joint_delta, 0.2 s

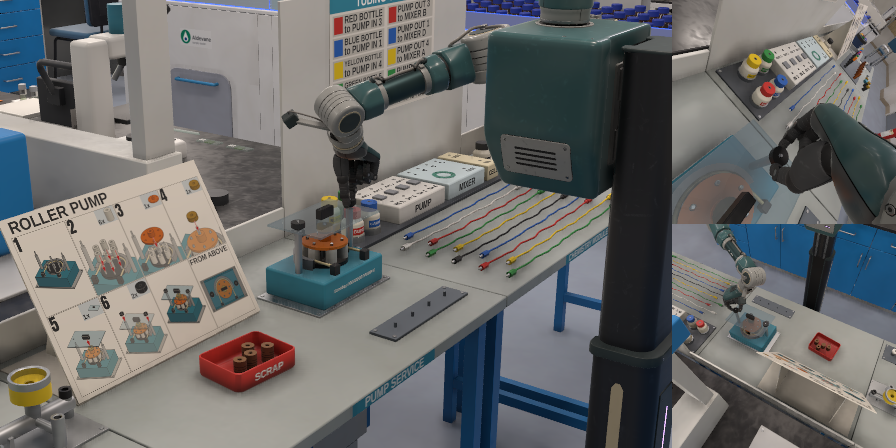R joints 80 36 -99 98 55 -104 137, 545 -174 164, 0 0 -100, 30 -95 0, 11, tips 14 29 124, 15 65 125, 6 45 63, -10 43 56, -22 42 51. Torso joints 788. Base. Camera -528 1342 768, 55 -76 -33, -81 -59 0

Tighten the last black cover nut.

R505514490525475527448501t500499500i501500500m500500501r500500500l500500500 B500500500
